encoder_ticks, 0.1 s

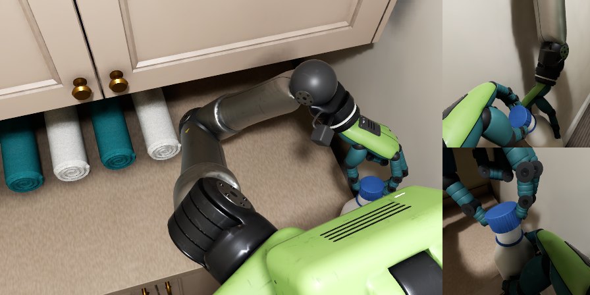R joints 149 -12 -144 141 164 32 52, 297 81 1039, -31 55 -78, 95 24 -21, 63, tips 15 12 125, 21 89 125, 4 90 125, -13 87 122, -27 86 109. L joints 38 39 -10 141 92 -91 25, 322 102 1151, -16 -35 -92, -57 80 -20, 33, tips 15 -23 124, 24 -70 125, 7 -70 125, -10 -42 56, -22 -42 51. Camera -136 51 1894, 37 34 -86, 71 -71 3
3740,1917,409,3650,3911,2408,2642,63,15,12,125,21,89,125,4,90,125,-13,87,122,-27,86,109,2484,2495,1940,3648,3100,1008,2329,33,15,-23,124,24,-70,125,7,-70,125,-10,-42,56,-22,-42,51

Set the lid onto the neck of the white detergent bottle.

3741,1918,409,3650,3910,2406,2642,48,18,55,111,20,63,123,4,76,124,-12,81,122,-27,86,109,2516,2493,1908,3647,3092,991,2341,18,19,-64,107,21,-48,118,6,-49,116,-10,-43,56,-22,-41,51
